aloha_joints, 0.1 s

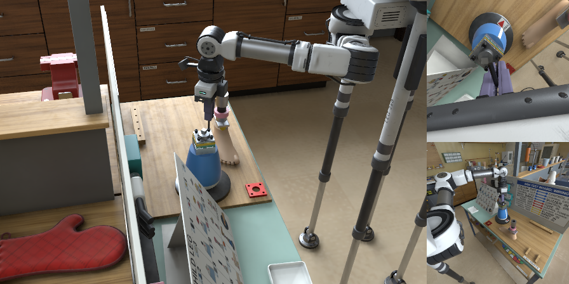R joints -71 109 86 98 -110 -91 5, 719 171 1062, 0 -1 -100, -54 -84 1, 4. Torso joints 666. Base. Camera 989 1282 1865, -20 -76 -62, -97 23 3
[-1.238, 1.906, 1.506, 1.705, -1.918, -1.580, 0.095, 0.04, 0.666, 0.000, 0.000, 0.000]

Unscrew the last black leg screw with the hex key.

[-1.241, 1.914, 1.513, 1.711, -1.919, -1.568, -0.465, 0.00, 0.666, 0.000, 0.000, 0.000]
